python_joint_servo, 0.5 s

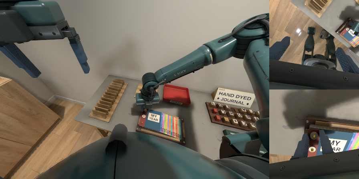R joints 108 27 -128 117 -89 56 88, 368 -111 76, 0 0 -100, -6 -100 0, 26. L joints 139 42 -100 114 -47 97 -109, 321 145 400, 0 0 -100, 0 -100 0, 110. Torso joints 399. Base. Head -8 47. Camera 109 -11 527, 68 -10 -73, -14 -99 0
right.servo_j([1.885, 0.478, -2.241, 2.050, -1.547, 0.986, 1.534])
right.gripper.move(0.026)
left.servo_j([2.429, 0.728, -1.746, 1.981, -0.827, 1.695, -1.897])
left.gripper.move(0.110)
torso.move(0.399)
base.move(0.000, 0.000, 0.000)
head.move(-0.140, 0.813)

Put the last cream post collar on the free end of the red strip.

right.servo_j([1.912, 0.495, -2.215, 2.035, -1.495, 1.018, 1.450])
